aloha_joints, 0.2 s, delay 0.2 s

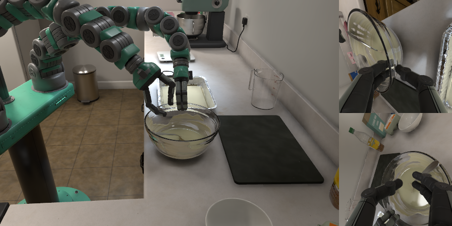R joints 19 7 -23 21 51 7 136, 820 -209 186, 78 -16 -60, -59 -49 -64, 21, tips 0 6 137, 12 44 147, -12 44 147. L joints -25 19 13 8 26 25 -84, 824 -67 95, 21 -64 -74, -8 75 -66, 0, tips 0 7 144, 12 -10 147, -12 -11 147. Camera 996 -954 597, -21 84 -51, 97 25 2
[-0.443, 0.333, 0.233, 0.135, 0.457, 0.440, -1.469, 0.00, 0.000, 0.007, 0.144, 0.012, -0.010, 0.147, -0.012, -0.011, 0.147, 0.333, 0.115, -0.409, 0.364, 0.895, 0.128, 2.377, 0.17, 0.000, 0.006, 0.137, 0.012, 0.044, 0.147, -0.012, 0.044, 0.147]

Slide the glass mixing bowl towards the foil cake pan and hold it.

[-0.477, 0.228, 0.293, 0.277, 0.228, 0.286, -1.306, 0.00, 0.000, -0.012, 0.132, 0.012, 0.013, 0.135, -0.012, 0.012, 0.135, 0.281, 0.103, -0.445, 0.375, 0.928, 0.127, 2.434, 0.17, 0.000, 0.006, 0.136, 0.012, 0.044, 0.147, -0.012, 0.044, 0.147]
